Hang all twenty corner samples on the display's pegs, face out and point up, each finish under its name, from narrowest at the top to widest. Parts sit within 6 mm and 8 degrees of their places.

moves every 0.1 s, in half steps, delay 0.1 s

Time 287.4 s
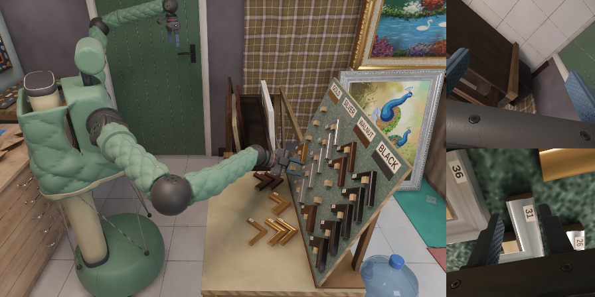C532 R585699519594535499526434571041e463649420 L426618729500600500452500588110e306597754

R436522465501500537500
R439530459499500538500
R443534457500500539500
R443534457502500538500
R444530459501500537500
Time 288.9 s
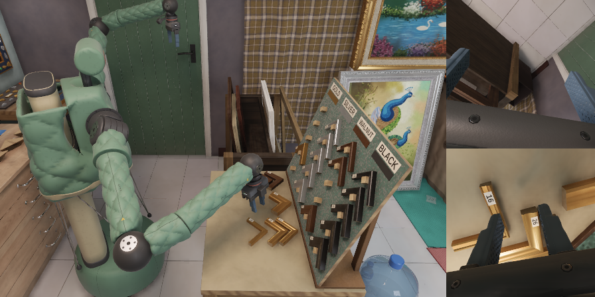C532 R536724485514599500570490571041e432693407 L426618729500600500452500588110e307597754

R470520480499502522500
R485510490498500513500
hold
hold
hold
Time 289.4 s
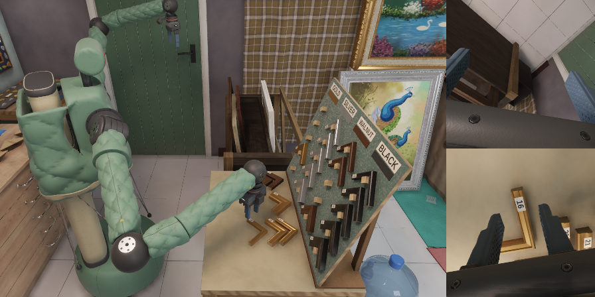C532 R530728481500600500571500570041e431694407 L426618729500600500452500588110e307597754

R496528500500502500487
R496556500
R497552499
R498532501e504492500
R498512501e506488499
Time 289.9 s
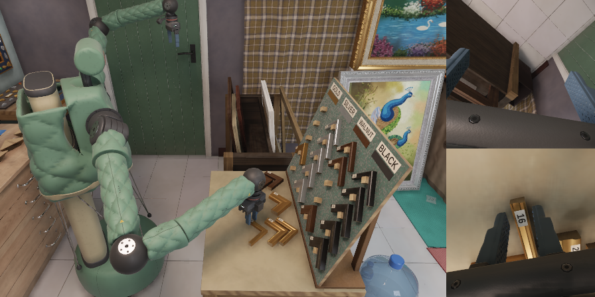C532 R530739481499600500572500570028e429695406 L426618729500600500452500588110e307597754

R497498499499500498500
hold
R498496501
hold
hold
hold
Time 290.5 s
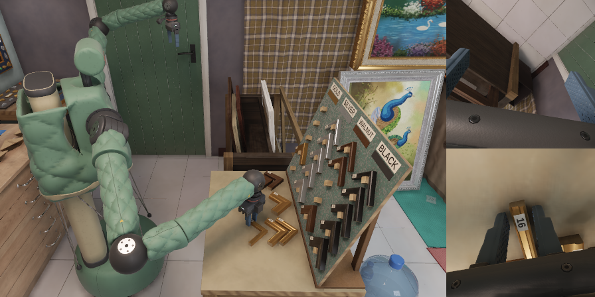C532 R530740481500600500572500570028e429695406 L426618729500600500452500588110e307597754

R498496501500500500472
hold
hold
hold
R497492499
R497474499500500496500
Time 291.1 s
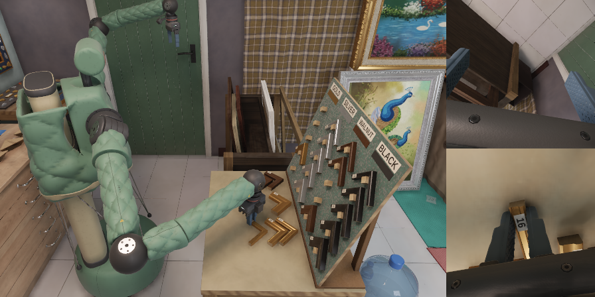C532 R530740481500600500572500570015e429695406 L426618729500600500452500588110e307597754

R502454503499500491500
R518434522499500482500
R536422542499500475500
R546422554500500472500e549450509
R552424562502500471500e553436508
